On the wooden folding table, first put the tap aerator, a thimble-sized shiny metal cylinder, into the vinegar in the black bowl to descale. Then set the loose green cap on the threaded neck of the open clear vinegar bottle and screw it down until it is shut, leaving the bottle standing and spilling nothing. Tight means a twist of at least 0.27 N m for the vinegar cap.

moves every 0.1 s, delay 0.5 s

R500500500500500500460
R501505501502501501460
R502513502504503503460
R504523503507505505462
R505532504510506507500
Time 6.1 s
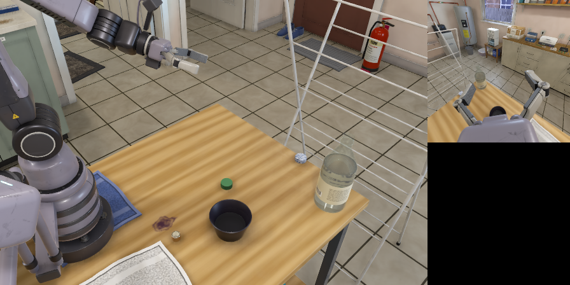C540 R493590413594526478486471405092

R504539505512509508500
R503543505513510508500
R502545504512512508500
R500546504511513509500
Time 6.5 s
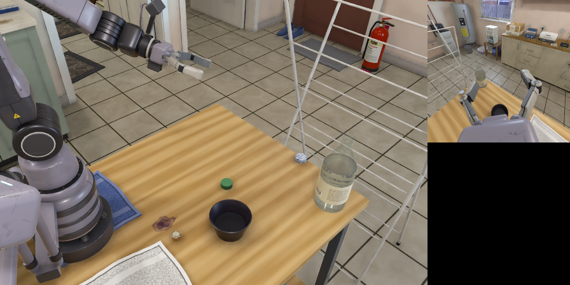C540 R494594413593529477484475405076

R498546504510514508500
R496547503509514507500
R494548501508515507500
R492547500507516506500
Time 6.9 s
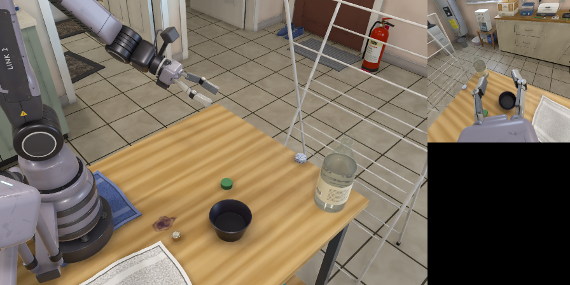C540 R495611415585544472474490404050

R490548499506518505500
R488548499505518505500
R486546498503518504500
R484546496501518503500
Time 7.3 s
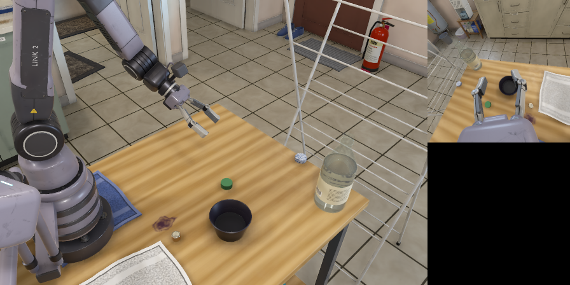C540 R494632417572558463455499411050

R482545495500518502500
R480544493499519500500
R478544492497519499500
R476543491496517499500
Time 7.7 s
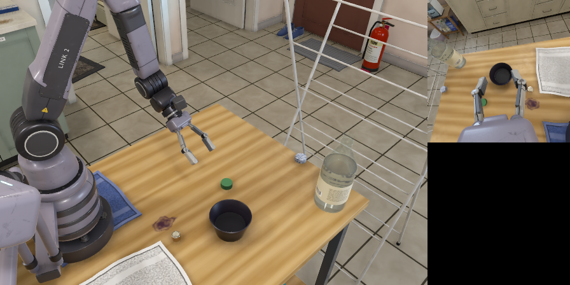C540 R490653416556567451433502426050

R476542492496514499500
R477541495497510499500
R482535497498505499500
R487526499
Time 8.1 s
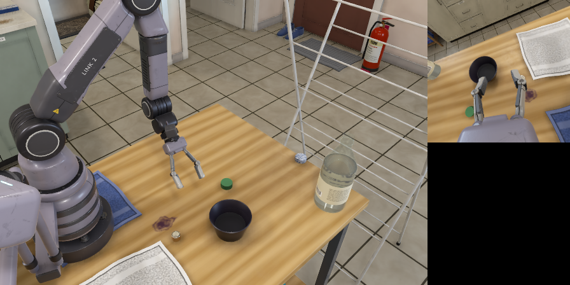C540 R482673414539567437415501447050

R492515500500501500500
R497506500
hold
hold
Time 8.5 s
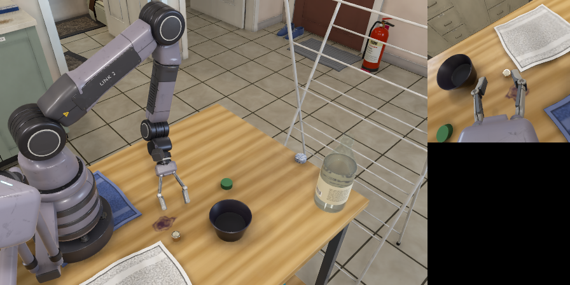C540 R471691411528563428407500464050

R500501500500500500496
R502507495
R504513489500499500493
R505516487
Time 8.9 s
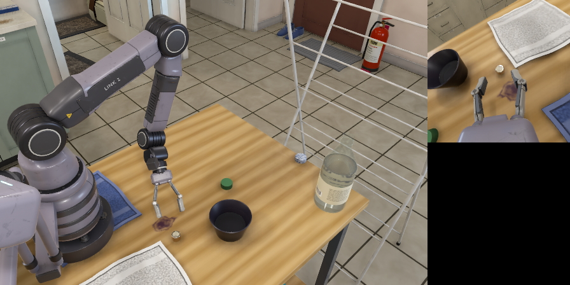C540 R469697411527563427406500465050

R505516487
R504514488
R504511490
R504510492
